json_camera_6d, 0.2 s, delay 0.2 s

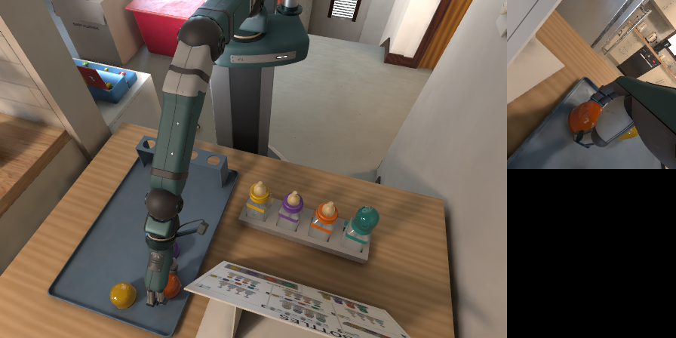R -210 286 759, -2 60 80, -26 77 -58, 49, tips 15 14 124, 21 78 125, 4 78 125. Base. Camera 812, 2 -60 -80
{"arm": {"position": [-0.210, 0.286, 0.759], "rotation": [0.965, 0.217, -0.145, -0.261, 0.769, -0.583], "gripper": 0.049, "thumb": [0.015, 0.014, 0.124], "index": [0.021, 0.078, 0.125], "middle": [0.004, 0.078, 0.125]}, "base": [0.000, 0.000, 0.000]}

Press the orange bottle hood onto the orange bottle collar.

{"arm": {"position": [-0.208, 0.254, 0.717], "rotation": [0.966, 0.216, -0.146, -0.260, 0.769, -0.583], "gripper": 0.032, "thumb": [0.016, 0.028, 0.122], "index": [0.020, 0.068, 0.124], "middle": [0.004, 0.072, 0.124]}, "base": [0.000, 0.000, 0.000]}
